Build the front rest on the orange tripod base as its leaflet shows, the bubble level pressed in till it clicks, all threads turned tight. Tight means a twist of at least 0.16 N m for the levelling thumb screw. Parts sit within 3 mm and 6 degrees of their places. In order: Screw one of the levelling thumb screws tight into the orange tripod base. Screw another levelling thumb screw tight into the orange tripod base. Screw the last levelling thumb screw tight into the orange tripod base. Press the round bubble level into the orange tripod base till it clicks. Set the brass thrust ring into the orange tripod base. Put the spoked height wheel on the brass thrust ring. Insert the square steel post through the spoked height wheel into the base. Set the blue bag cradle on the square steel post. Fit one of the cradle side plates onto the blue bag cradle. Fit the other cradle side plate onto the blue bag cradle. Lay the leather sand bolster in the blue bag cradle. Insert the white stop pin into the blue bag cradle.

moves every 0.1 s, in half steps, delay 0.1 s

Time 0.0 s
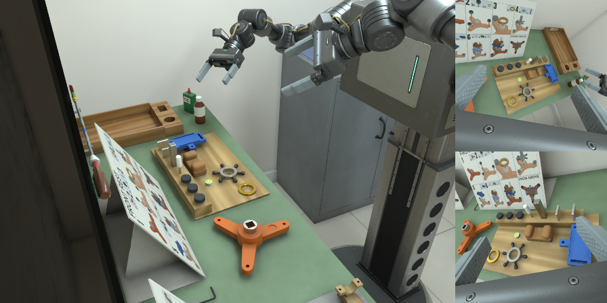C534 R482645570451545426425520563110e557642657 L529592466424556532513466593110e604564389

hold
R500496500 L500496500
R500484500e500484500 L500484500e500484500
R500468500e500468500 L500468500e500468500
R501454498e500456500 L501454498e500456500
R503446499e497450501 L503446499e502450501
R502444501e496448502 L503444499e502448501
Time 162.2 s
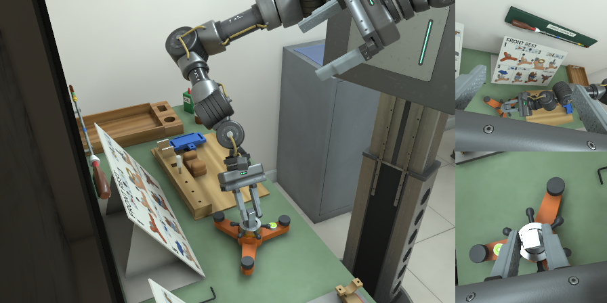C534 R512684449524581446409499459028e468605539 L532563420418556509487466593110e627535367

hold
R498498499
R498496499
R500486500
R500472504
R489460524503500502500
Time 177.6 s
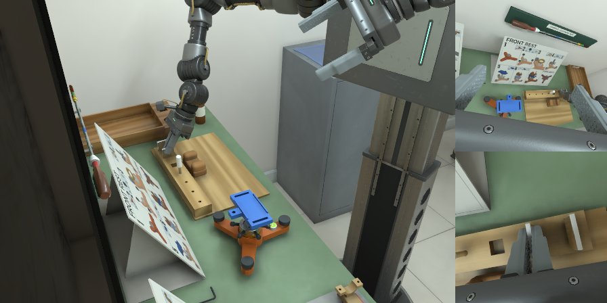C534 R444694539454585476454500589005e478583596 L533563420418556509487466593110e627535367

R502466497
R510440488
R521424475
R536420452
R550430430500502500500
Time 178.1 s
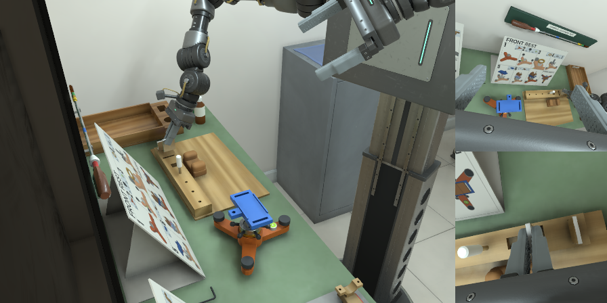C534 R446681536454585476454500589005e481578601 L532563420418556509487466593110e627535367

R559446414
R563458409
R566466404500502500500e438508385
R569470404
R569474404503502499500
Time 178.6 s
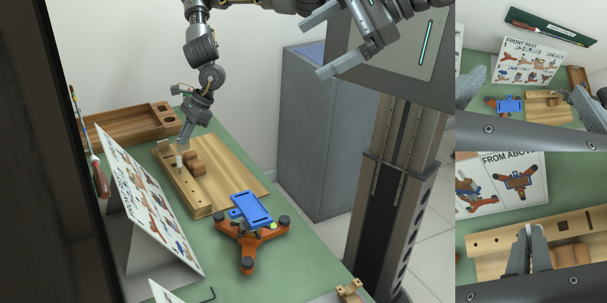C534 R462668514453585476455501589005e473579588 L532563420418556509487466593110e627535367

R569480404503502499500e445486266
R565482402e473460238
R566484404502502501500e506438226
R566486407e547426233
R568488408502504501500e582426260
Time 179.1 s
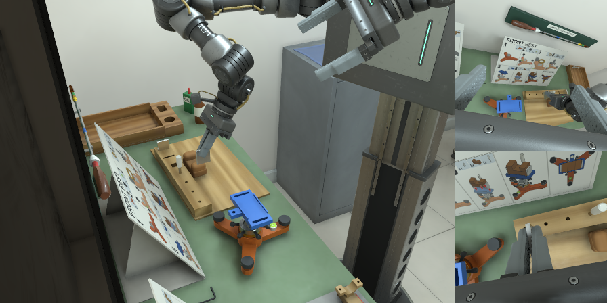C534 R477664492454585476456501590005e462572530 L532563420418556509487466593110e627535367

R568492408e597444303
R569494407e603456343
R569496407500502500500e599468375
R567496405
R570502405
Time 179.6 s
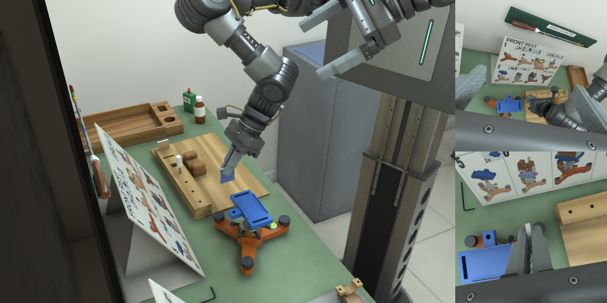C534 R496661465452585478458500591005e485558482 L533563420418556509487466593110e627534367

R570504405499502497500
R565510409
R560514417e563516453
R546518439
R528518463
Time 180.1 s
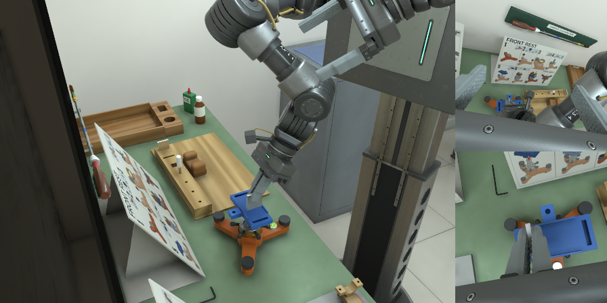C534 R511663443453586479459500591005e503560466 L533563420418556509487466593110e627535367

R510512485
hold
R499502502500500500500
hold
hold
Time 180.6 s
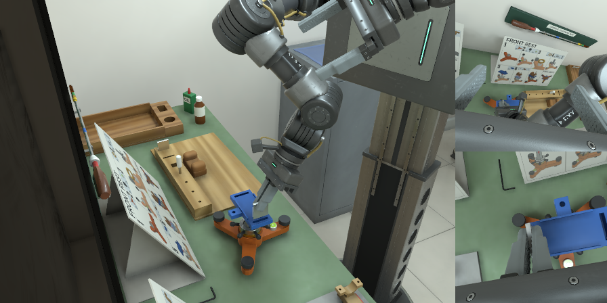C534 R514666438453586478459500591005e506563463 L532563420418556509487466593110e627535367

hold
R500500500
R499506502
R499510502500502500500
R500510500
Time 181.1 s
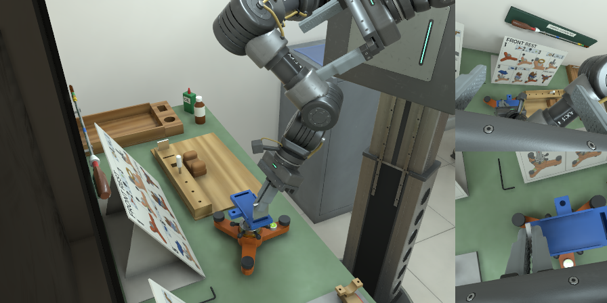C534 R514667438453586479459500591005e507563463 L533563420418556509487466593110e627535367

R500510500
R502510501
R502510501
R500510500
R500510500
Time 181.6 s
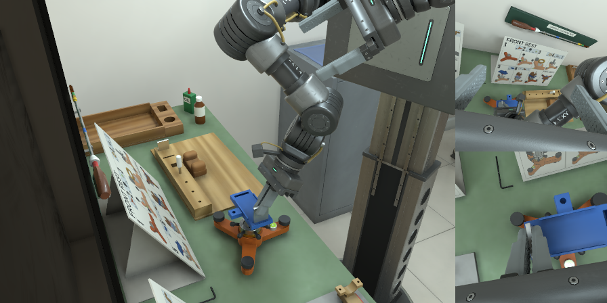C534 R514669438453586479460500592005e507566462 L533563420418556509487466593110e627535367

R500510500
R500508500
hold
hold
hold
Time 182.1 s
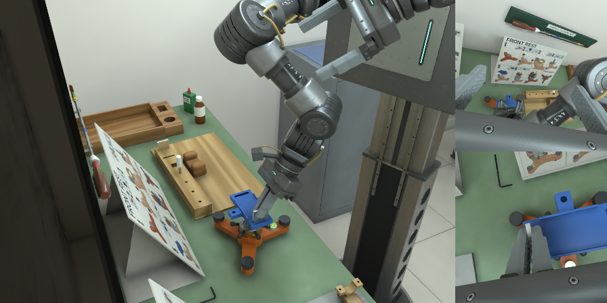C534 R514671438453585479460500592005e507568462 L533563420418556509487466593110e627535367

R500500500500500500517
hold
hold
hold
hold
hold
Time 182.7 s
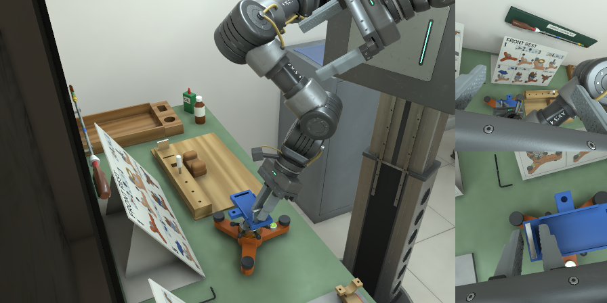C534 R514671438452585479460500592022e507568462 L533563420418556509487466593110e627535367

hold
hold
R500492500
R500478500
R494464510
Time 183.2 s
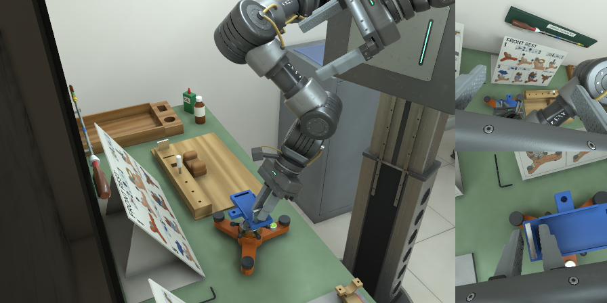C534 R514671438453586479460500592022e507568462 L533563420418556509487466593110e627535367

R481456530
R463458557500498500500
R447472580e448466540
R436488592
R433498597
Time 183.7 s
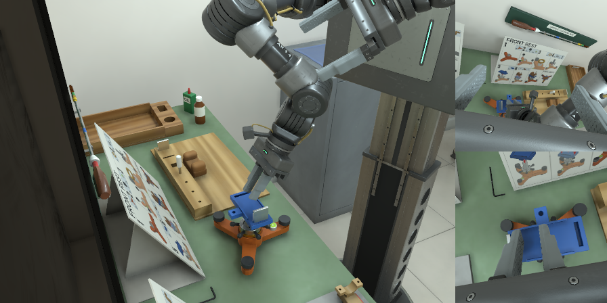C534 R508662448453585478459500591022e499559468 L533563420418556509487466593110e627535367

R433500597502498501500
R436504597
R437506595
R436506597501500498500e417508611
R436508597e415510638
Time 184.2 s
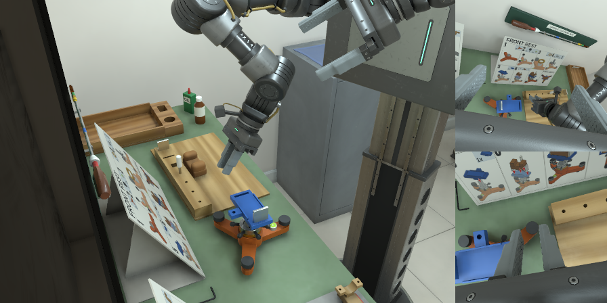C534 R491662473453585478458500591022e481560487 L533563420418556509487466593110e627535367

R433508597500498500500e417512668
R436510597500498500500
R438510593
R439514592
R439514592500498500500
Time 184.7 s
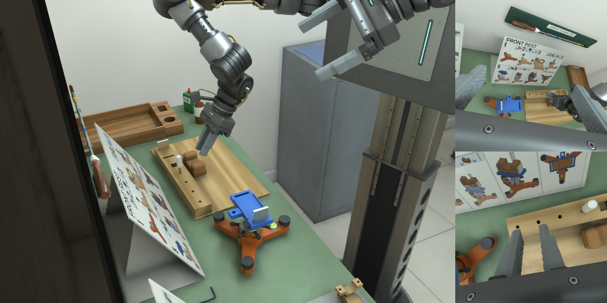C534 R475665498454586478457500590022e462564532 L532563420418556509487466593110e627535367

R439514592e547552753
R440516594e573550727
R437516595500498500500e584534684
R433518597
R435522594500496500500
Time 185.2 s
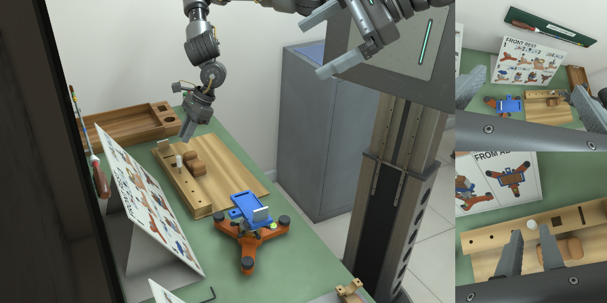C534 R460669522454586478457500590022e474575591 L533563420418556509487466593110e627535367

R437528591
R440532587
R444540583500498500500
R453544570
R472540544
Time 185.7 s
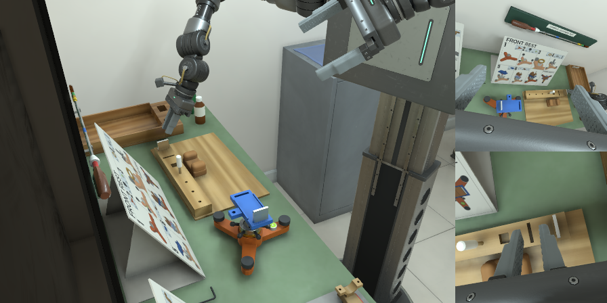C534 R446675544455586478455500589022e488574609 L533563420418556509487466593110e627535367

R487530520
R497514505
hold
hold
hold
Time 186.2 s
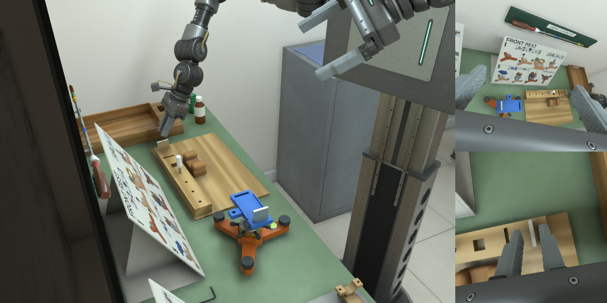C534 R440683552455586477455500589022e487575608 L532563420418556509487466593110e627535367

R495508497
R492520495
R490536494500498500500
R492548495
R495544497
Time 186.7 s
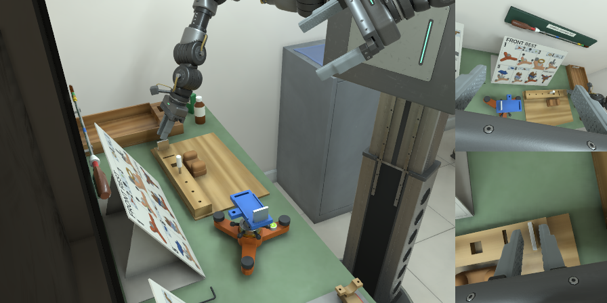C534 R439687551455586477454500589022e484577605 L533563420418556509487466593110e627535367

R498530499
R500514500
hold
hold
R501498498500500500478
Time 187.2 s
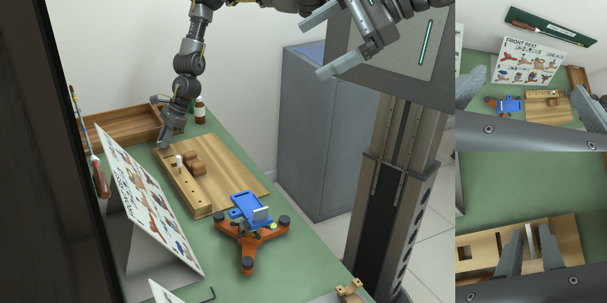C534 R438694551455586477454500589022e481580600 L532563420418556509487466593110e627535367

hold
hold
R500500500
hold
hold
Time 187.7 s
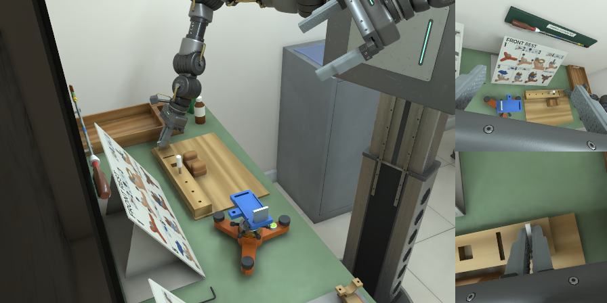C534 R438694550455586477454500589005e481580600 L532563420418556509487466593110e627535367

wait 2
R500486500
R501468498
R511444486
R525430468
R543432444500502500500
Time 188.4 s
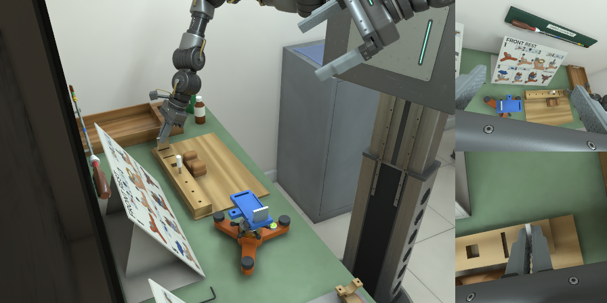C534 R439688549455586477454500589005e483577603 L532563420418556509487466593110e627535367

R556444427
R562456414
R563466412500502500500
R566472412
R568476413501502498500
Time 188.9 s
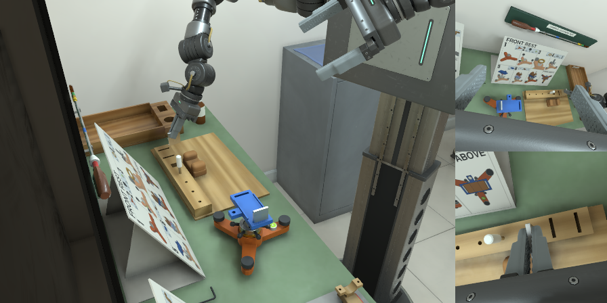C534 R453674531455586477455500589005e481576601 L533563420418556509487466593110e627535367

R569478411
R569480411501502498500
R568482408
R567486410500502500500e452490270
R567488410e477472239
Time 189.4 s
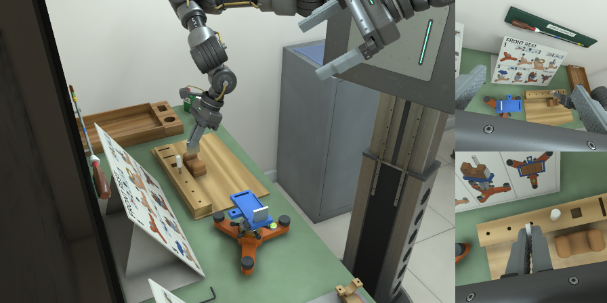C534 R470668508455587477456501590005e465580569 L533563420418556509487466593110e627535367

R566486412502504501500e509450221
R566488412e548434227
R569490411e586428251
R569494414502504501500e605444292
R569492414e611450334
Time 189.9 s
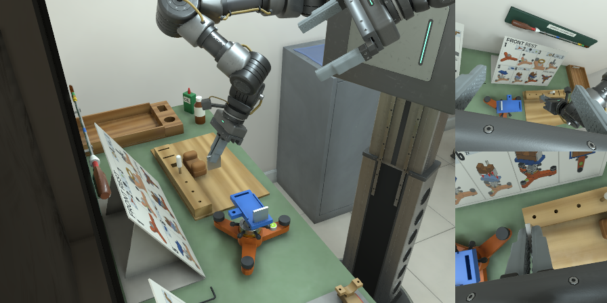C534 R486665485455586478457501590005e470568504 L532563420418556509487466593110e627534367

R564498418e598466380
R559502422e581482414
R545508444501502498500
R528508463
R514506483
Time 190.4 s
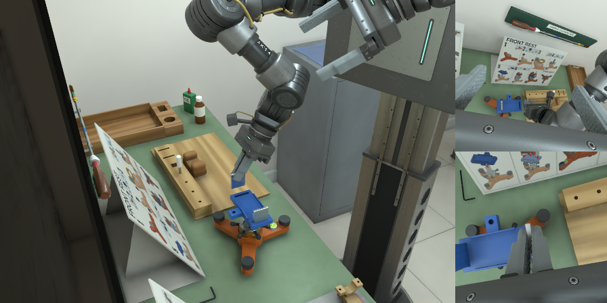C534 R502665465454586480459500591005e492561474 L533563420418556509487466593110e627534367

hold
hold
hold
hold
R500500500
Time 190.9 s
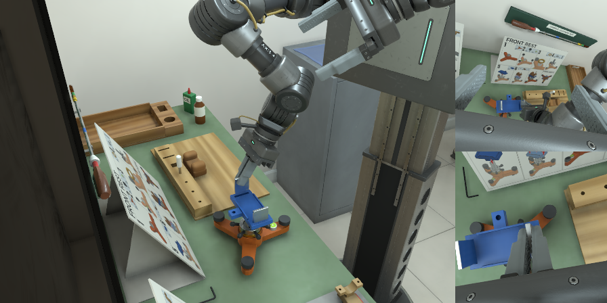C534 R503666462454587480459500591005e494562472 L533563420418556509487466593110e627534367

R500504500
R499510502499498502500
R499512502
R499512502
R500512500
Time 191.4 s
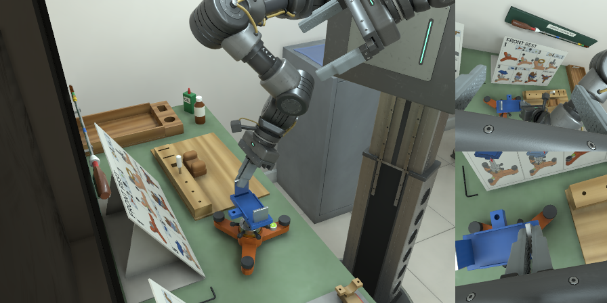C534 R503668462454586479459500591005e494564472 L533563420418556509487466593110e627534367

R500512500
R500512500
R500512500
R500510500
hold
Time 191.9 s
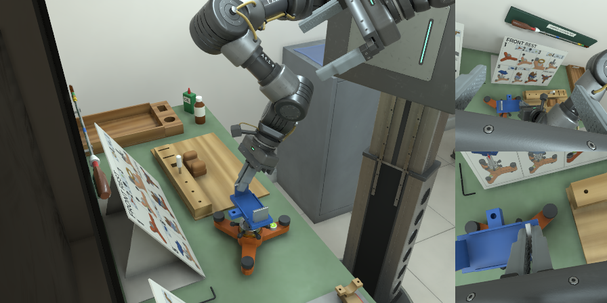C534 R503671462454586479459500591005e494567472 L533563420418556509487466593110e627534367

hold
hold
R500500500500500500517
hold
hold
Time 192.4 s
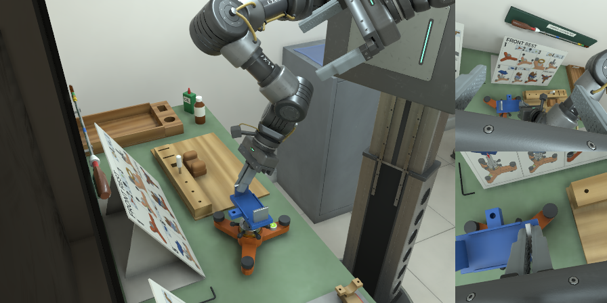C534 R503671462454586479459500591011e494567472 L533563420418556509487466593110e627534367

hold
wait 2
R502494501
R502482501
R493466503500498500500
R480452509500490500500
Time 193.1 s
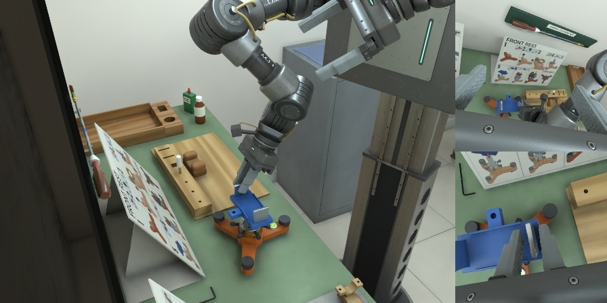C534 R503670462454586479459500591022e494566472 L533563420418556509487466593110e627534367

R460450517499480502500
R444468528499468502500
R437488536500462500533e379514656
R438500538498462499500e373544703
R441504541497462501500e392562732
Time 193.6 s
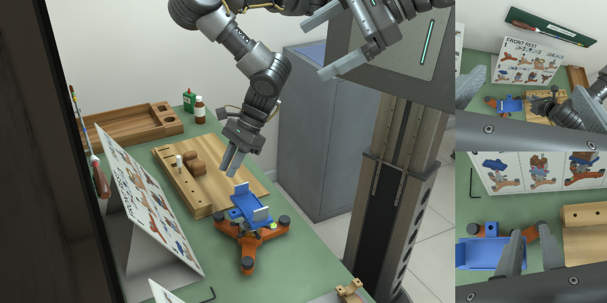C534 R493661467458586470441500581022e477559493 L533563419418556509487466593110e627534367

R447506542497462501500e426574749
R451506543499464502500e464572738
R455508545498462503500e494558721
R457510549496460502500e519536697
R459514552497460501500
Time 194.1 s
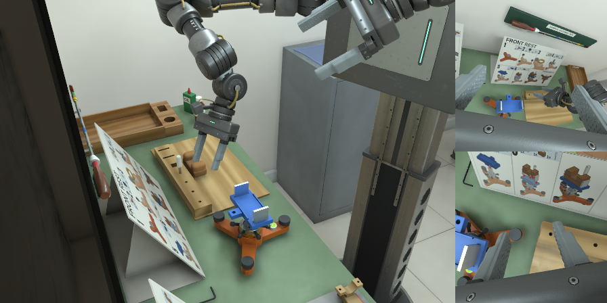C534 R480663478470585458419500558055e462575551 L532562420418556509487466593110e627534367

R462514552496460500500
R467516555496460500500
R474518559497460501500
R478520564497458501500
R480522565497458501500
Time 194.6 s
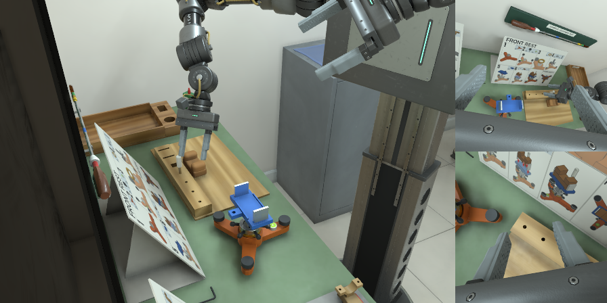C534 R471667493486584448404500527055e471578584 L532563420418556509487466593110e627535367

R482524569497460501500
R486524570497460501500
R491528573497460501500
R497530576498462499500
R500534578498462499500
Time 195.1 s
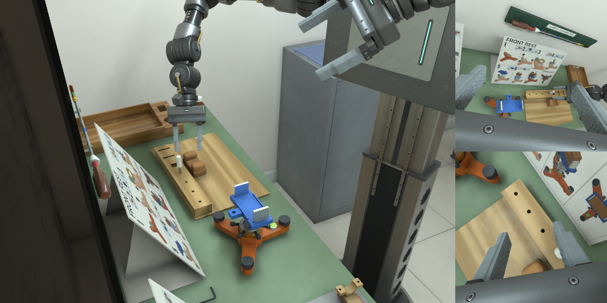C534 R467673511505583444400500491055e478577597 L533563420418556509487466593110e627535367

R503538580498462499500
R506546580498462499500
R506548573500466500500
R505544548500478500500
R503534525500488500500
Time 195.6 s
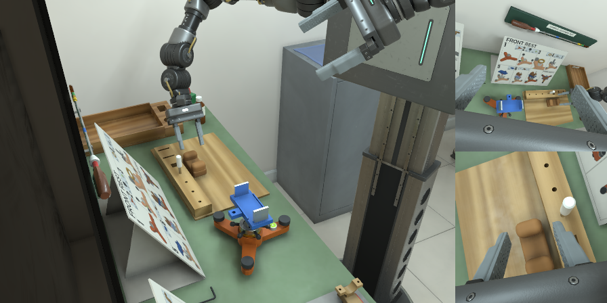C534 R468683531524582447409500459055e480578599 L533563420418556509487466593110e627535367

R503518507
R502506501
hold
hold
hold
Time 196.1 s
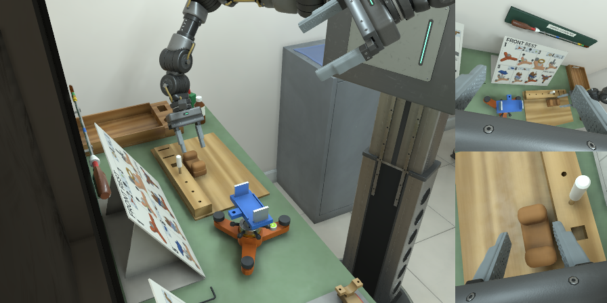C534 R468688534526582449411500454055e479580597 L533563420418556509487466593110e627535367

R500504496
R503512492
R504526490
R505536489
R503542492
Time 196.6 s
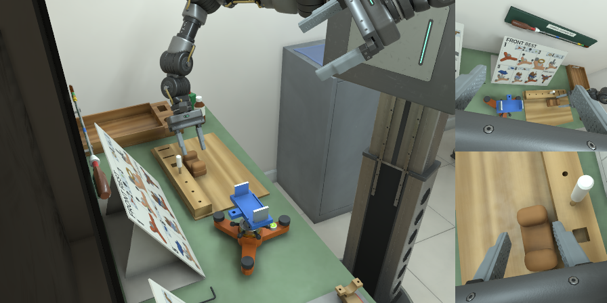C534 R469691533526582449411500454055e478581595 L533563420418556509487466593110e627535367

R502542497
R500534500
R500522500
hold
hold
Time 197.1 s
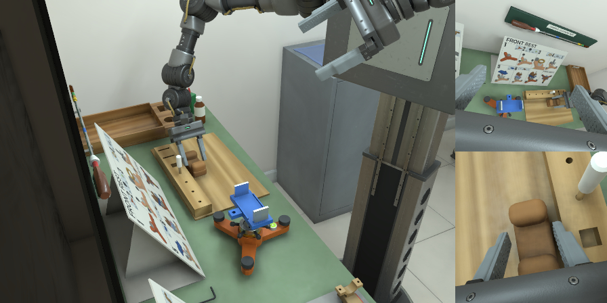C534 R469699532526582449411500454055e475587590 L532563420418556509487466593110e627535367

hold
R500500500500500500483
hold
hold
hold
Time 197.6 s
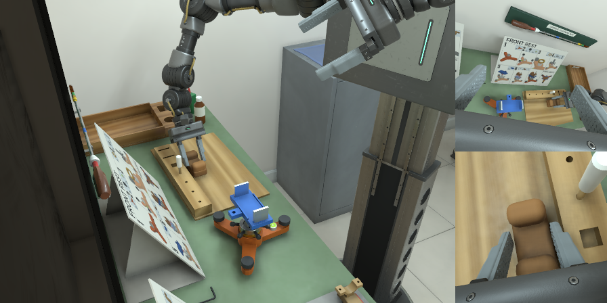C534 R469700532526582449411500454048e475587590 L533563420418556509487466593110e627535367

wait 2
R502486501
R504468498
R508440484
R515416469
R527408451
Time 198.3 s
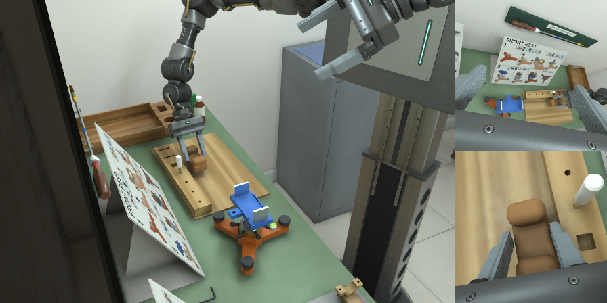C534 R470692530526582449411500455048e477583593 L532563420418556509487466593110e627535367

R538414434500502500500
R544424419
R546430413
R547440411
R548446410498502499500
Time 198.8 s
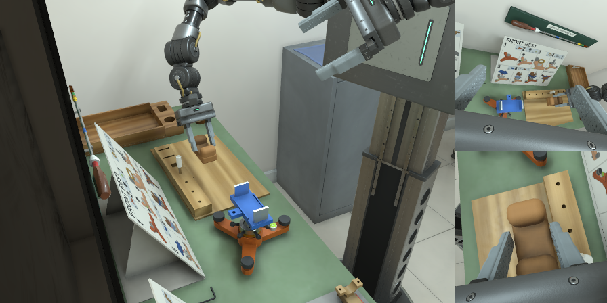C534 R478673514525582449410500455048e478577596 L533563420418556509487466593110e627535367

R551450405e467496441
R552454403
R554456401
R554462401498502499500
R555468400
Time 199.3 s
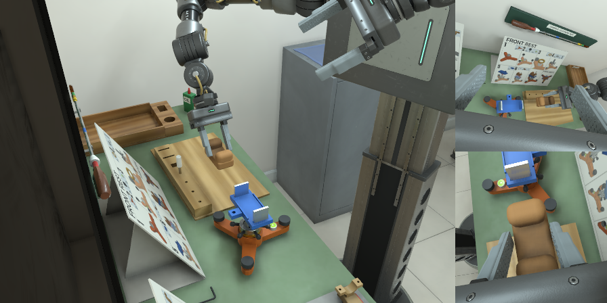C534 R491661489525582448410500456048e470577581 L533563420418556509487466593110e627534367

R555472400
R555476400500502500500e476496378
R555480400e483492371
R551492405
R548504414
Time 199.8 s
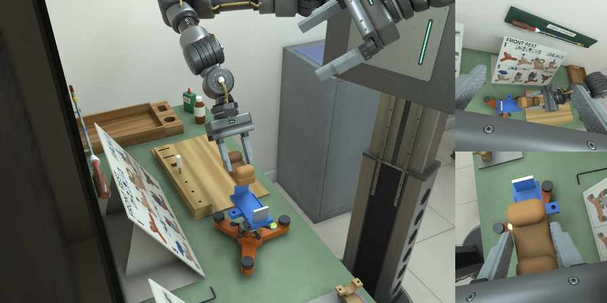C534 R506655461524582448409500458048e462577552 L532563420418556509487466593110e627534367

R534514439498502499500
R518518469
R505512492
hold
R499498502
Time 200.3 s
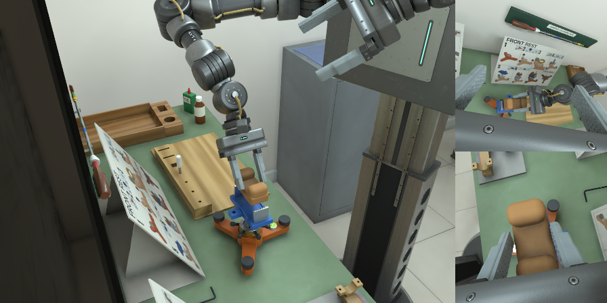C534 R512658449524582447409500459048e462581535 L533563420418556509487466593110e627535367

hold
hold
hold
hold
R501502503
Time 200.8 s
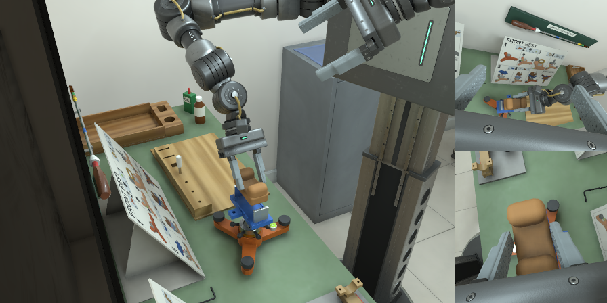C534 R511658449524581447409500459048e462581535 L533563420418556509487466593110e627535367

R501506503
R502510501
R500510500
R500510500
R500508500
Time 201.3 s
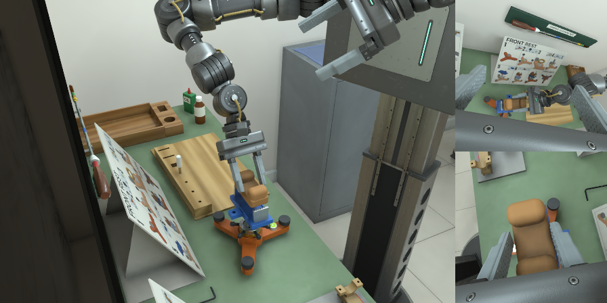C534 R512660449524581447409500459048e462582535 L533563420418556509487466593110e627535367

R500508500
R502510501
R502510501
R502510501502500501500
R500510500
